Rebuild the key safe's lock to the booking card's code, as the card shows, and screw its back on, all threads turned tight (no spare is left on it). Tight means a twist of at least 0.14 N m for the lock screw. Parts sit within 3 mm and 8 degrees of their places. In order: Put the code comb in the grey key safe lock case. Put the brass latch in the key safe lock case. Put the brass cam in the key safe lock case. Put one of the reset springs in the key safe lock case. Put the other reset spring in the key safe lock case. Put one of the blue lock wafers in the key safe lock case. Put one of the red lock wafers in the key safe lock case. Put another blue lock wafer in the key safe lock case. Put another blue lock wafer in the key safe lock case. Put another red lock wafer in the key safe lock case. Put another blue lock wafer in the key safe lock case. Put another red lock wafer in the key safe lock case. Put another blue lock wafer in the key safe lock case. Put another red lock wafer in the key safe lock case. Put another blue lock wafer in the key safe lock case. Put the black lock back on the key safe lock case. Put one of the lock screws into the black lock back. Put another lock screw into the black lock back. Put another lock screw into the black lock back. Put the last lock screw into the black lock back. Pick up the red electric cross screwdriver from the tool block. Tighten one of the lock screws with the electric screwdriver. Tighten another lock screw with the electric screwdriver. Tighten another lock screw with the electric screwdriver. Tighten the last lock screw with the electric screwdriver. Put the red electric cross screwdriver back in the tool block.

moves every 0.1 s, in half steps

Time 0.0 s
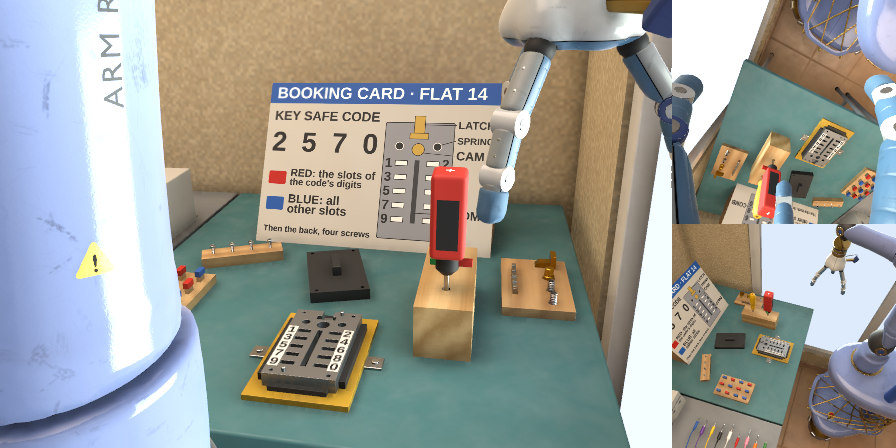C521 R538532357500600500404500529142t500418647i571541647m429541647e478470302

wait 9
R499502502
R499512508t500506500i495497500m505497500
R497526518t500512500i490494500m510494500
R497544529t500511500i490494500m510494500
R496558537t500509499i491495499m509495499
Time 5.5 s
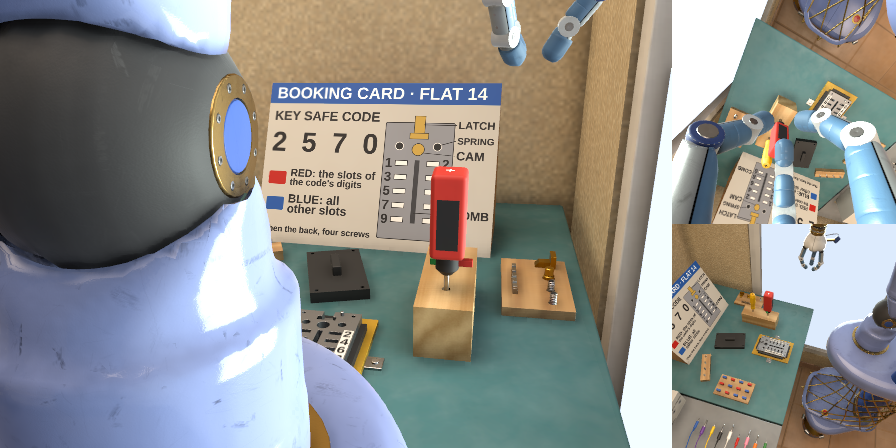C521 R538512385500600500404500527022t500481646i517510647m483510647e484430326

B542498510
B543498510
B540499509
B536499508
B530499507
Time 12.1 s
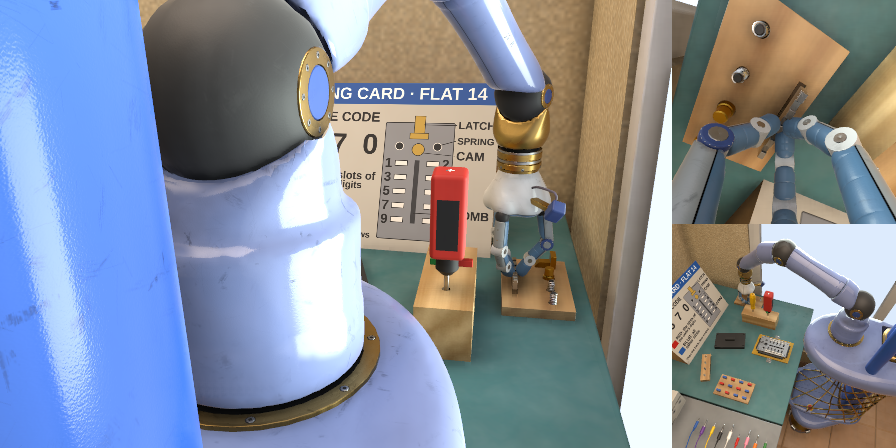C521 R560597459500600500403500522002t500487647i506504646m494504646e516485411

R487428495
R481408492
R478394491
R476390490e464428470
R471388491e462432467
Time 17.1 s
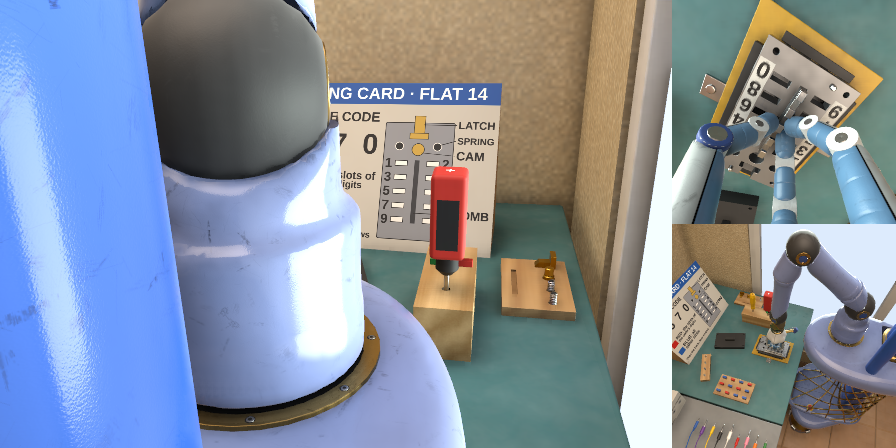C521 R486598414504600500403504523005t500485647i507505647m493505647e478455400

Rt500498499i502501499m498501499
Rt500498499i502501499m498501499
Rt500494500i508504500m492504500
Rt500496500
Rt500498500
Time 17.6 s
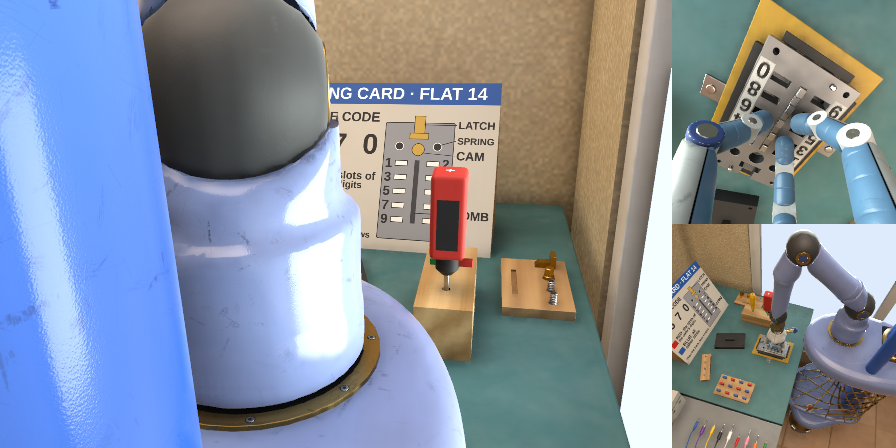C521 R486598414504600500403504523019t500480647i514509646m486509646e478455400

Ri503501501m497501501
hold
Ri501500500m499500500
Ri501500500m499500500
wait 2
R500492500t500502499i497498499m503498499
R499484502t500506498i493496497m507496497
R502476516500504500500t500501499i498499499m502499499
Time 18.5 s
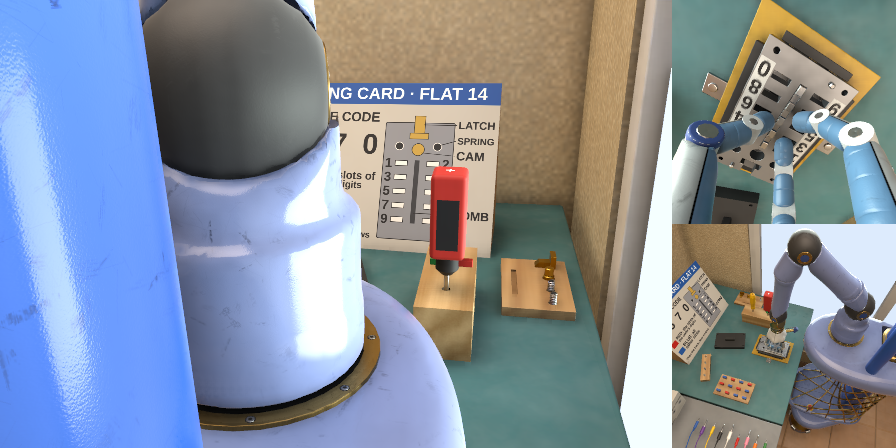C521 R486597414504600500403504523020t500482646i515509646m485509646e478454399

R506472533500508500500t500499501i502501501m498501501
R510472560500516500500
R514478583500524500500e465512505
R520482601500528500500e469524518
R524484607500530500500e479532526
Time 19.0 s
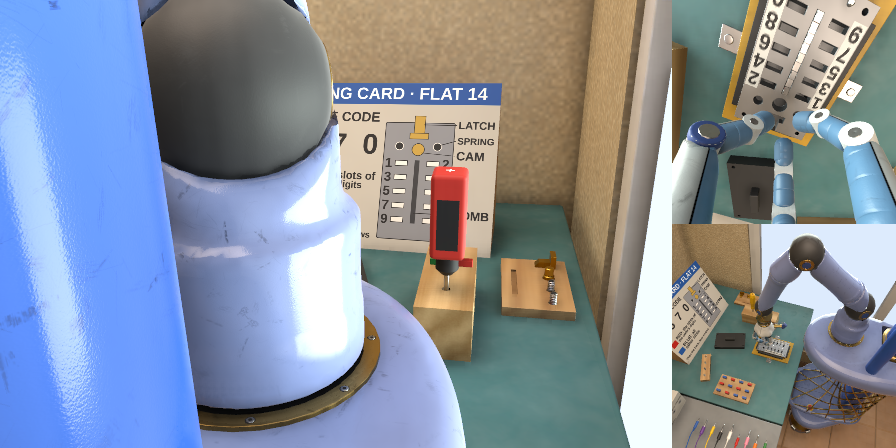C521 R489590431504600499408504538020t500482647i515509647m485509647e471455398

R531486603502534501500e492538531
R537486601502536501500e499542534
R544488598502538501500e508546538
R552488595502540501500e517550539
R562490588502542501500e525552538
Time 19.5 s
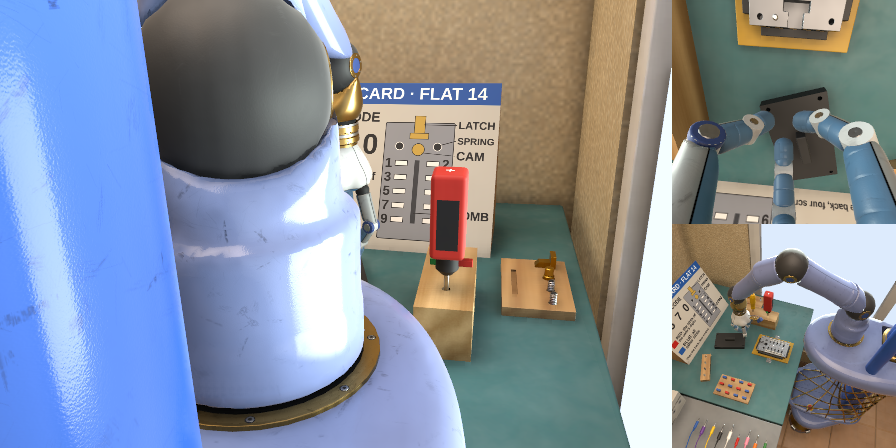C521 R500586457503600498426503567020t500482647i516509647m484509647e471467408

R572492579504542502500e534554538
R580494569504542502500
R588496560502544501500
R596496545502546501500
R603500533504544500500
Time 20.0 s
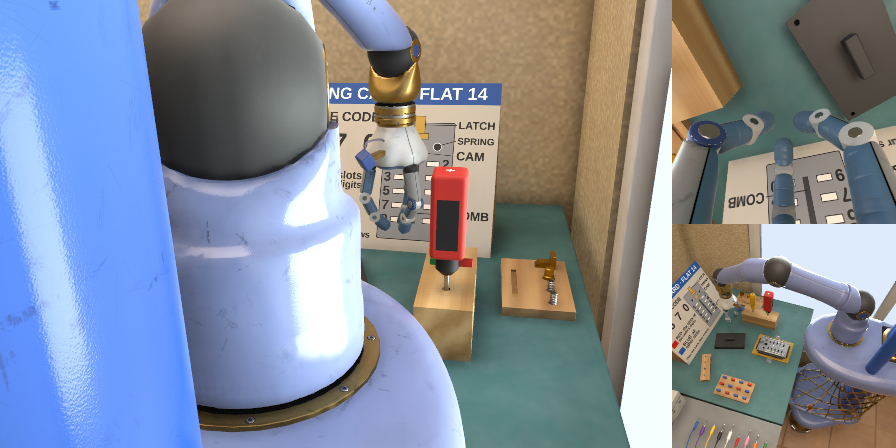C521 R521585475501600497458503591020t500482647i516509647m484509647e483481417

R606502521504542500500
R608504509503542499500
R608504499502538501500
R608506490504536502500
R609508482504536500500
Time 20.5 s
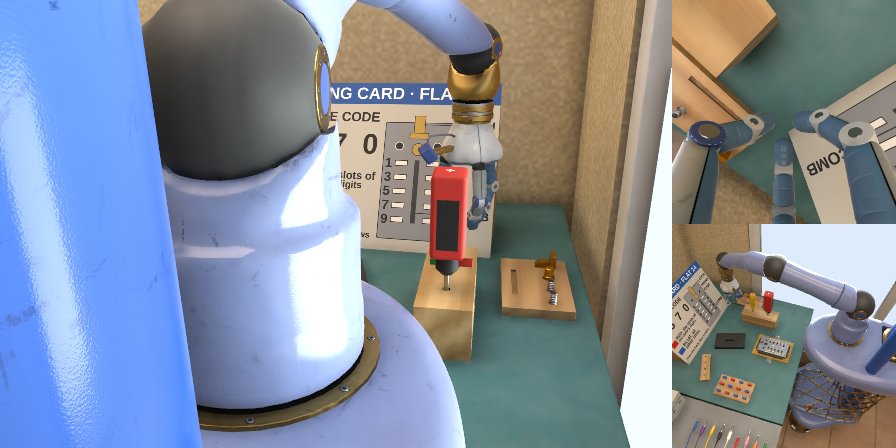C521 R550585477500600499493501600020t500482647i516509647m484509647e503493418

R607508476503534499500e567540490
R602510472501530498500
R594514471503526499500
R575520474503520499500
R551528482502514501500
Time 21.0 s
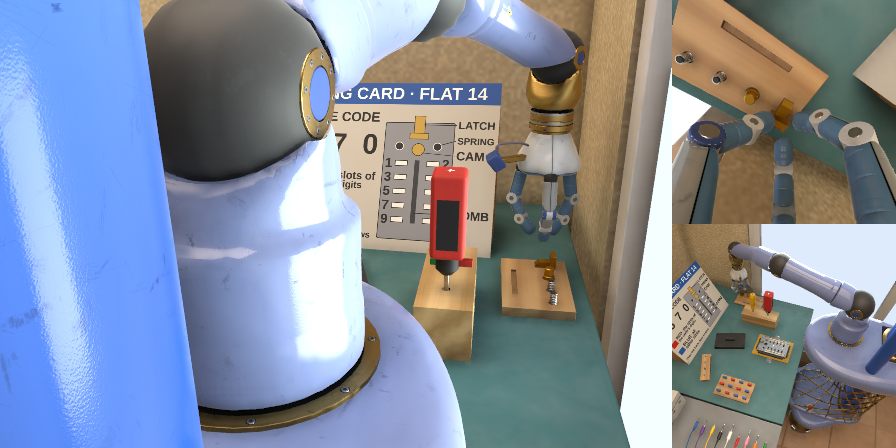C521 R575589470500600500519500598020t500482647i516509647m484509647e520503414

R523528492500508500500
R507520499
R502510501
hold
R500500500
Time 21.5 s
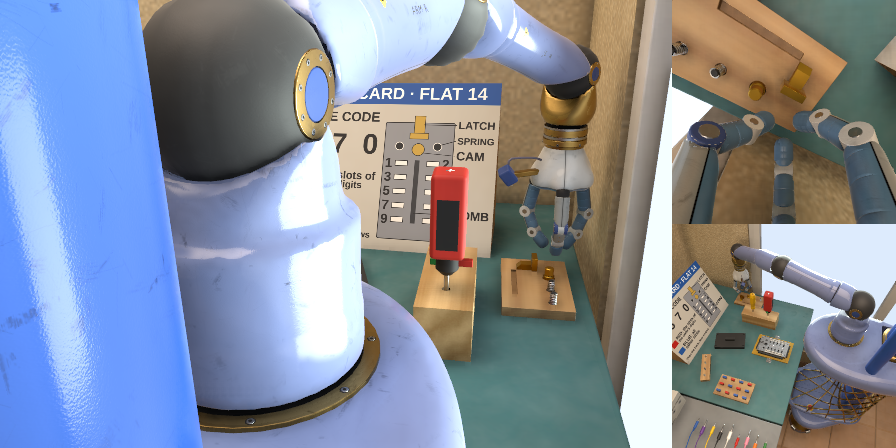C521 R578593469500600500523500597020t500482647i516509647m484509647e524508413

hold
hold
hold
R500492500
R500484500500498500500
R498476499500490500500
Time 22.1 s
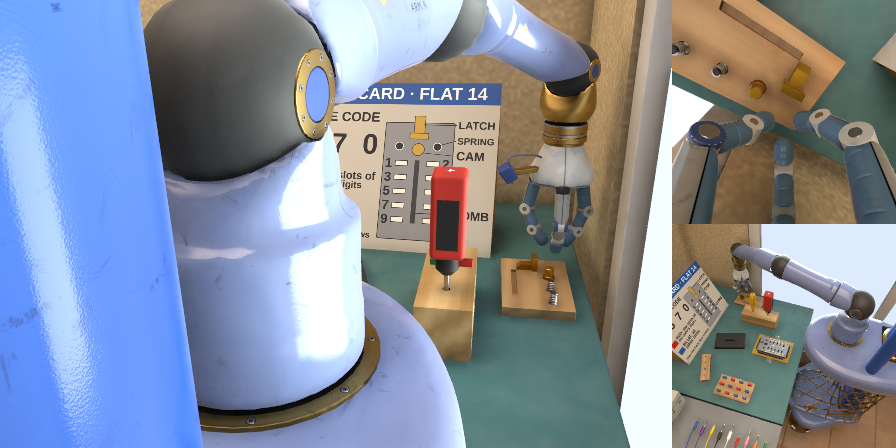C521 R578592469500600500522500598020t500482647i516509647m484509647e523507413

R496474500500480500500
R491480501500464500500
R490488503500452500500
R488494504500444500500
R486498503500438500500
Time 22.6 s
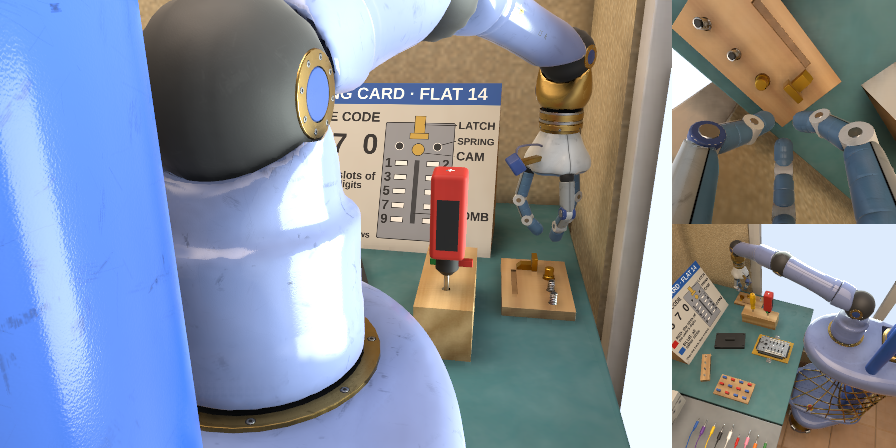C521 R576588469500600500487500599020t500482647i516509647m484509647e521502413

R486498503500436500500
R486500503500438500500
R486502503500440500500e490494504
R486506503500444500500
R490514503500456500500
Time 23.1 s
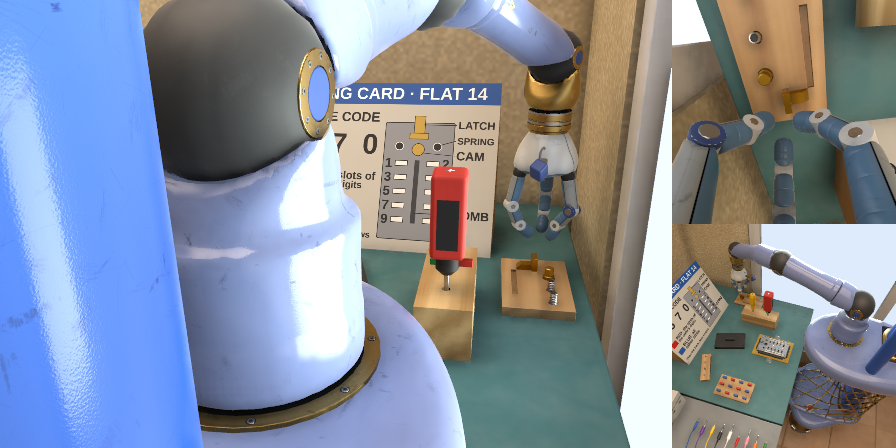C521 R572588470500600500437500577020t500482647i516509647m484509647e519499414

R495522502500470500500
R497524501500484500500
R498520499
hold
R500504500
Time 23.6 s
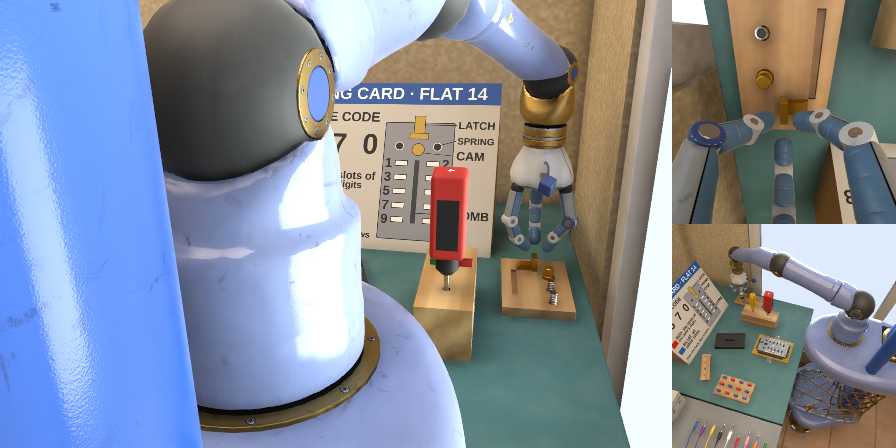C521 R571593470500600500426500567020t500482647i516509647m484509647e520502414

hold
hold
R500508500
R500518500500498500500
R500522500
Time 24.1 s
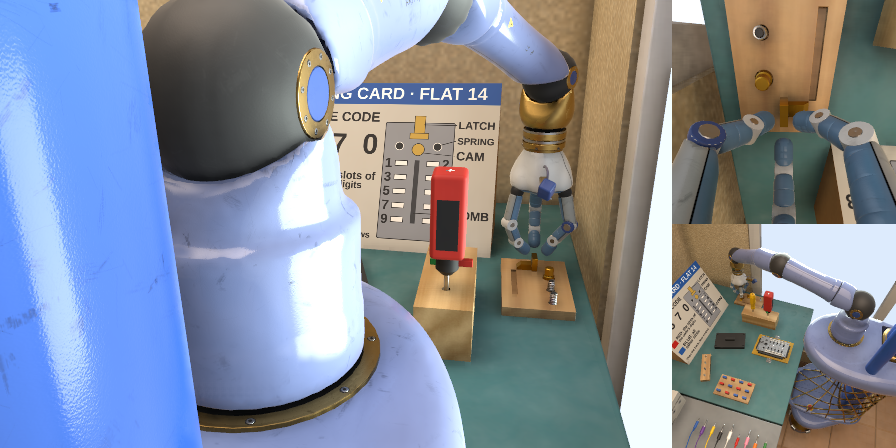C521 R571595470500600500426500567020t500482647i516509647m484509647e520503414

R500520500
R500516500
R500510500
hold
hold
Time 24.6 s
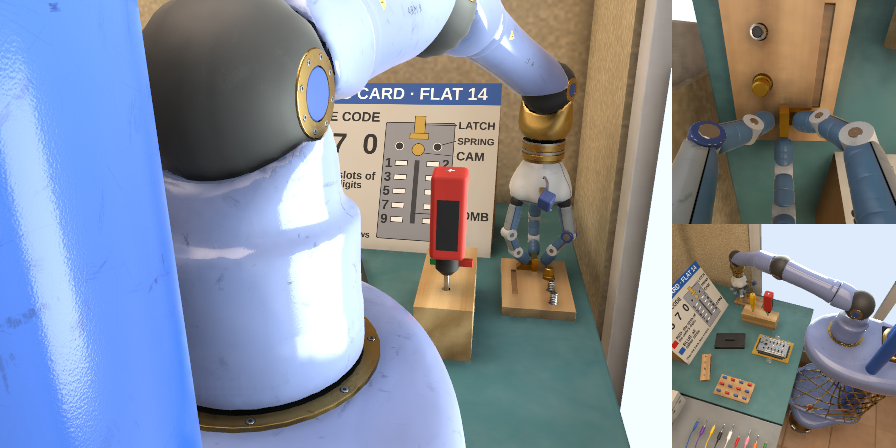C521 R571599470500600500426500567020t500482647i515509646m484509647e521506414

Rt500505500i496498500m504498500
hold
Rt500505500i496498500m505498500
Rt500505500i496498500m505497500
Rt500505500i496498500m505497500
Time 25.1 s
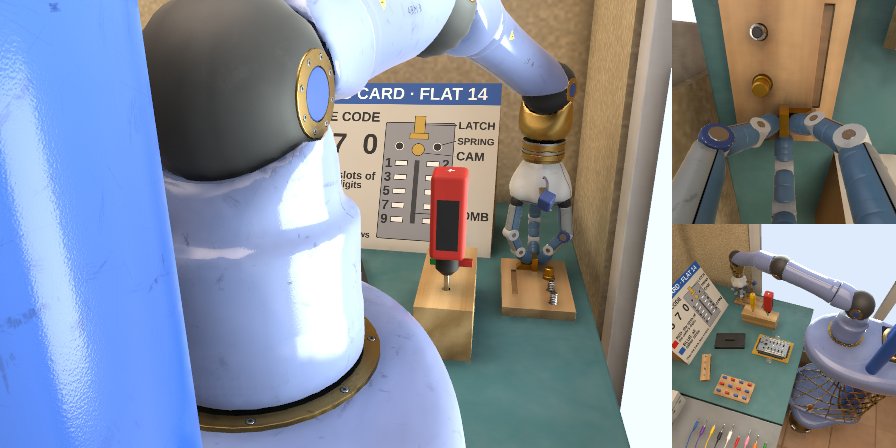C521 R571599470500600500426500567010t500487647i511507646m489507647e521506414

Rt500501500i498499501m505497500
Rt500505497i495497497m506496496
Rt500510494i489493493m512493492
Rt500514492i484491489m516491488
Rt500509495i490494494m511494493
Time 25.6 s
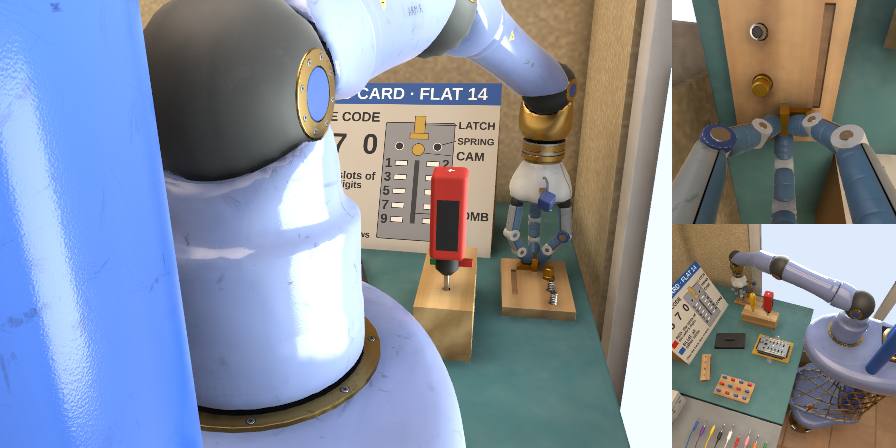C521 R571599470500600500426500567005t500489646i509506646m492505646e521506414

Rm510494494
hold
hold
R500492500
R497482501
R490470504500504500500
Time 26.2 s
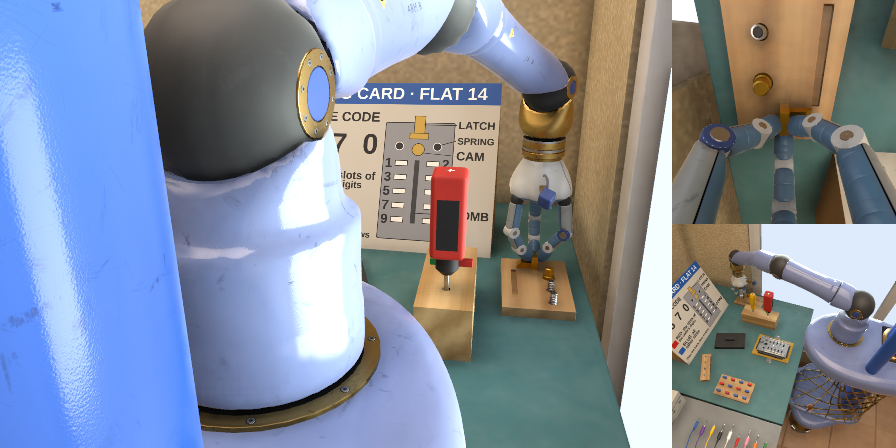C521 R571597470500600500426500567005t500489646i509506646m492505646e521505414

R477458508500510500500
R458444513500516500500i491492494m510495494
R439432518498524499500
R421430520497532501500
R412438520497536501500m510494494e427450509
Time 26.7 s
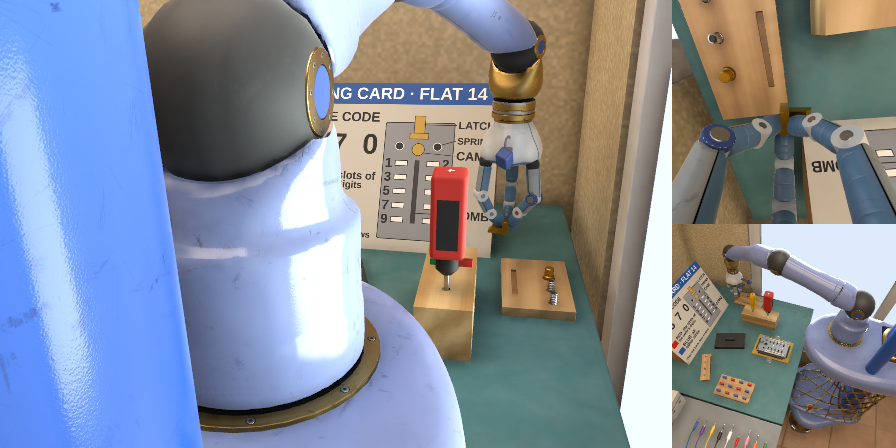C521 R561585474500600500436500577005t500489646i509506646m492505646e510491416

R403460515497542501500t500511495i489491493m511493493
R395484509497546501500t500512494i487490492m513492492
R395504498497550503500i487490491m514492491
R398512486497550503500t500512493
R403514474497552503500i487489490
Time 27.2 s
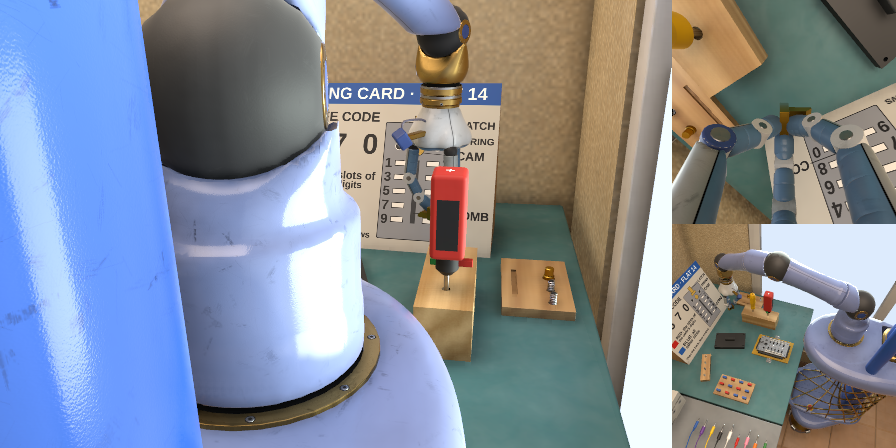C521 R534579476499600499473501596004t500489646i509506646m492504646e489482417

R405516462497552503500e423472488
R412516451498554504500e425470483
R419516439498554504500
R427516425497552503500
R436514418497550503500
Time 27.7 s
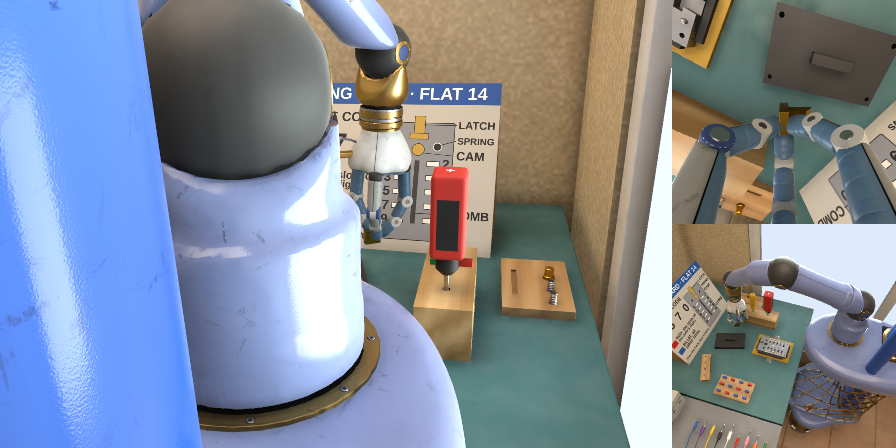C521 R509584461495600499525502597004t500489646i509505645m493504646e471472411

R443514412499548502500
R450516406499546502500e460464466
R457518403497542503500e469470470
R466520408497538503500e485474474
R475524427499528502500e497484486
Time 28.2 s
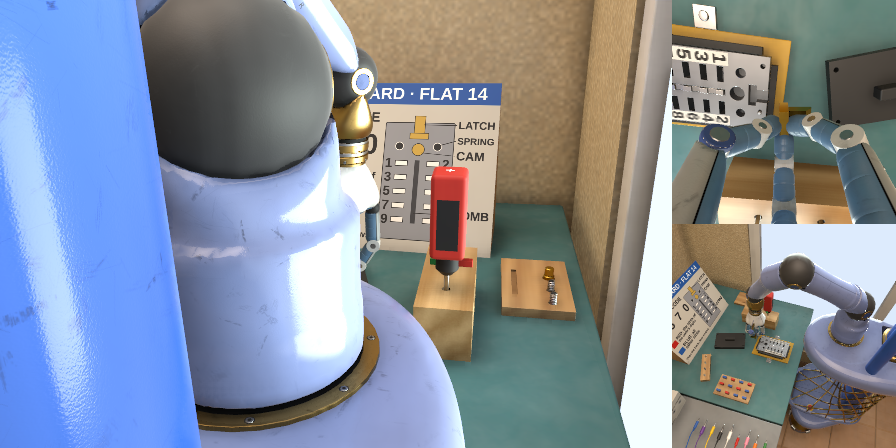C521 R497588439493600501559503581004t500489646i509505645m493504646e462463403

R486530449499520502500
R493528474
R497522490
hold
R500502500
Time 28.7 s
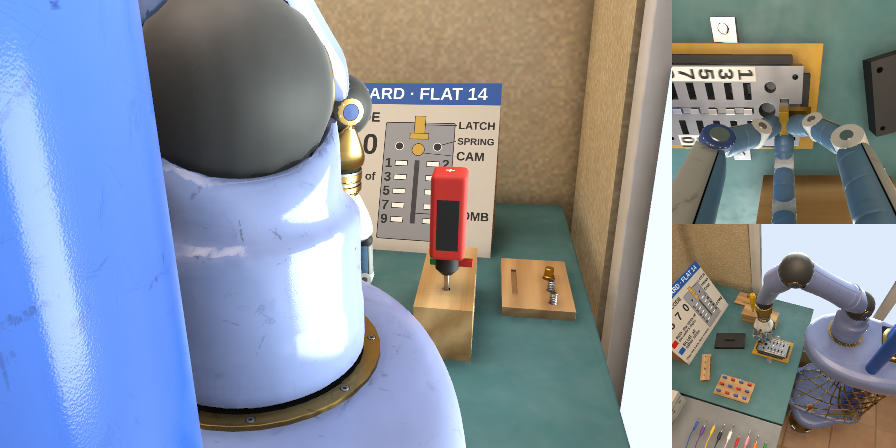C521 R494595430493600502568504573004t500489646i510505645m493504646e464463404

hold
hold
Ri487488491m512493492
R497500501500502494500
R493502501502504490500
R496504500501502492500
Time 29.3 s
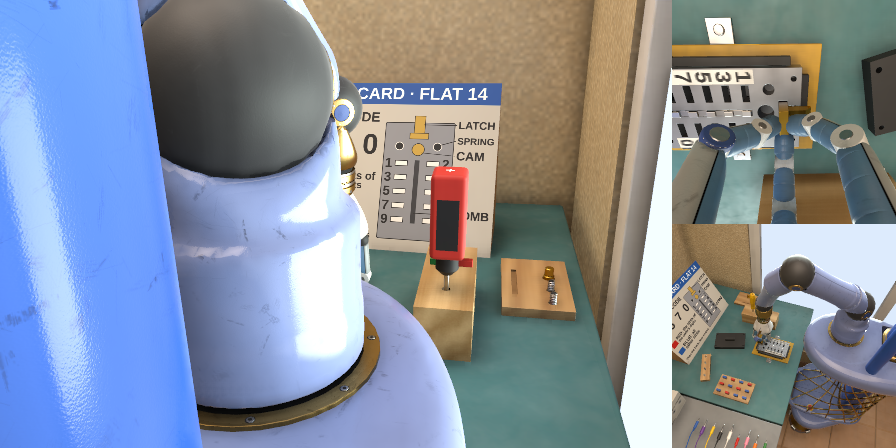C521 R493595431496600502569501572004t500489646i510505646m493504646e461463403

R501506498
R504506500
R503506499
R502506501
R500508500
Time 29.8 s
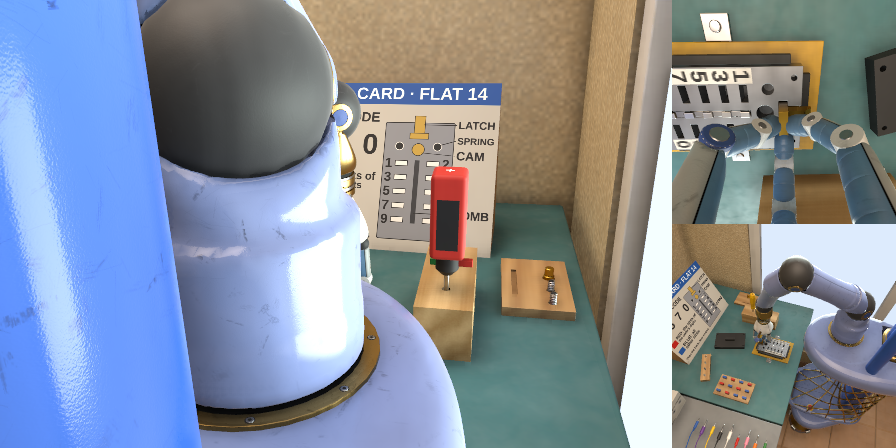C521 R494596431498600502569500572004t500489646i510505645m493504645e461464404

R500510500
R502500501
hold
R500500500t501513493m511493493
hold
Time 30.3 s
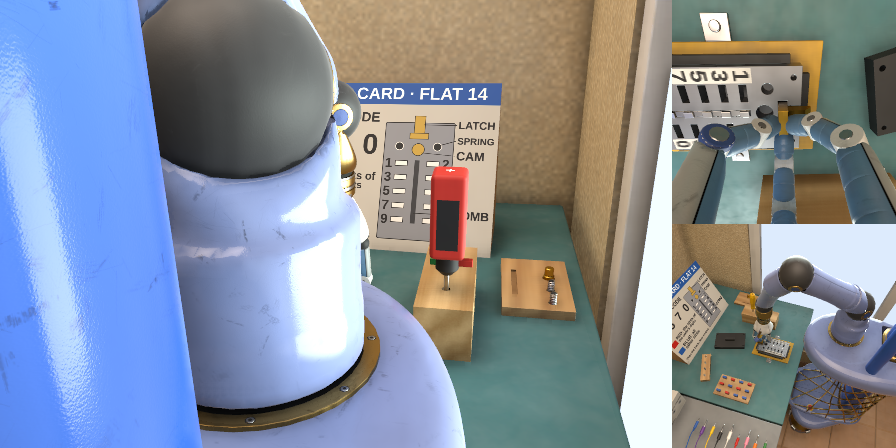C521 R494596431498600502569500572004t500489646i510505645m493504645e461464404

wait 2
R500498500
R500494500
R500490500
R500490500
Rt501514493i487489490m510493494
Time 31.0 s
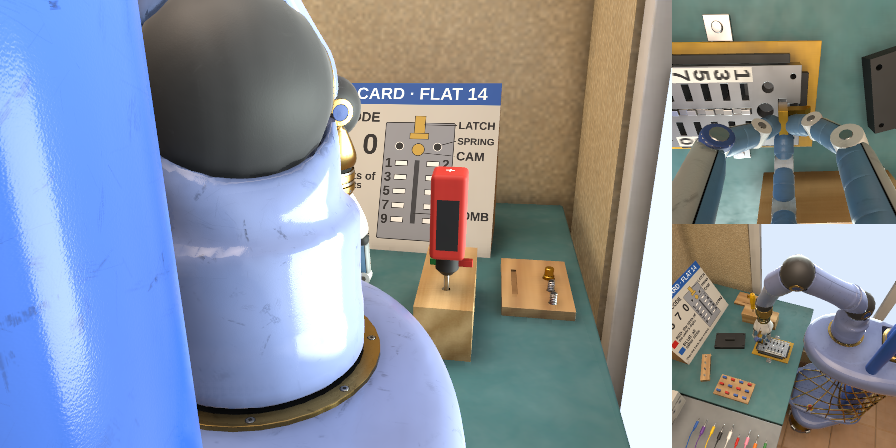C521 R494595431498600502569500572004t500489646i510505645m493504645e461463403

hold
hold
R498500499500502500500
R496502498499504502500t501513493i486488490
R498504499499504502500
